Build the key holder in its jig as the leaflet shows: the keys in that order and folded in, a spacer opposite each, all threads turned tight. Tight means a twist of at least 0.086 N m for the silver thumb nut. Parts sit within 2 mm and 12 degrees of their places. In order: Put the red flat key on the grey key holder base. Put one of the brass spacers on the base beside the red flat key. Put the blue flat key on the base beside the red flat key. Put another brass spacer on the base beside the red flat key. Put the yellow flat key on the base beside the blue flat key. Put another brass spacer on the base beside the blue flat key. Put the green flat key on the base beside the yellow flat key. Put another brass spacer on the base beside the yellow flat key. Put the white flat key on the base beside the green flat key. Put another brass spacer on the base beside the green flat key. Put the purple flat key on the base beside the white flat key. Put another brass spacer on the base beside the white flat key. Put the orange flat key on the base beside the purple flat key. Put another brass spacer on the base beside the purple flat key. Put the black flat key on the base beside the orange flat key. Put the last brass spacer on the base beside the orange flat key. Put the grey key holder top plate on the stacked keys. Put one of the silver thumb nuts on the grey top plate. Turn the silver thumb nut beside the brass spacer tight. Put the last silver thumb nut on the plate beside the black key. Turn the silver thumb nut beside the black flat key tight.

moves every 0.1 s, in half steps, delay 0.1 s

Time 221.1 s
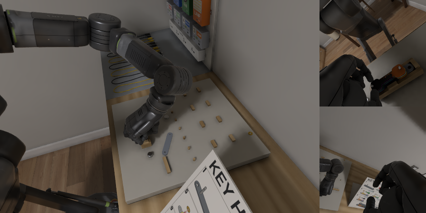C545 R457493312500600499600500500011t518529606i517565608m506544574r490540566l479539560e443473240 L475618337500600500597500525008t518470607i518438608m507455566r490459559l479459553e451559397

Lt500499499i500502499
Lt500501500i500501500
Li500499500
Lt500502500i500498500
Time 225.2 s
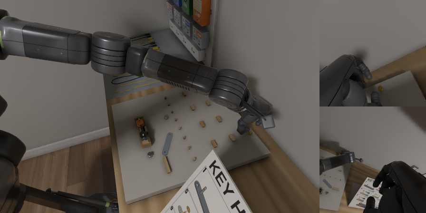C545 R457493312500600499600500500011t518529606i517565608m506544574r490540566l479539560e442473240 L557621340501600500410500457015t517474607i517432608m507456574r490460566l479461559e462559362

L496506499t500496499i501504499m500500499r500500499l500500499
L496510499i500504500m499500501r499500500l500500501
L498510499t500499500i500502500m499500500r499500500l501500500
L498512499t500499501i500501501m500500501r500500501l500500501
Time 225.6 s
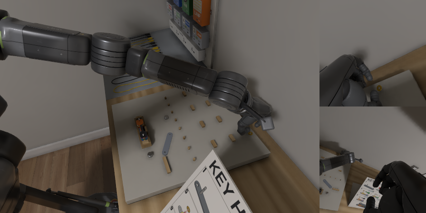C545 R457493312500600500600500500011t518529606i517565608m506544574r490540566l479539560e442473240 L557623340501600500410501457010t517471606i518436607m506456573r490460566l478461559e462559362

L498510499t500501500i500501500r501500500
L496510499
L496510499t500499499i500502499
L496510499t501496499i501504498m500500499r500500498l501500499
